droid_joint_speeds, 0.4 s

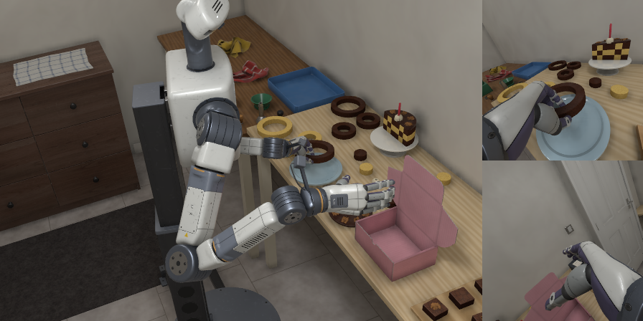R joints -28 29 53 138 -106 46 -125, 413 -391 413, 70 66 -28, 71 -67 20, 96, tips 15 -12 123, 21 106 124, 4 106 125, -13 107 122, -28 104 102. L joints -17 12 -32 118 -55 -81 106, 407 198 72, 51 3 -86, -40 -88 -27, 8, tips 16 -31 124, 15 -64 125, 6 -45 63, -10 -43 56, -22 -42 51. Torso joints 847. Base. Camera 37 -1410 1271, 6 81 -59, 99 -13 -9

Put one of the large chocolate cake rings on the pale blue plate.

[0.00, 0.00, 0.00, 0.00, 0.00, 0.00, 0.00, 0.00, 0.000, 0.000, 0.000, 0.000, 0.000, 0.000, 0.000, 0.000, 0.000, 0.000, 0.000, 0.000, 0.000, 0.000, 0.000, 0.19, 0.04, -0.40, -0.20, -0.05, -0.28, 0.28, 1.00, 0.000, 0.000, 0.000, 0.000, 0.000, 0.000, 0.000, 0.000, 0.000, 0.000, 0.000, 0.000, 0.000, 0.000, 0.000, 0.000, 0.000, 0.000, 0.000]
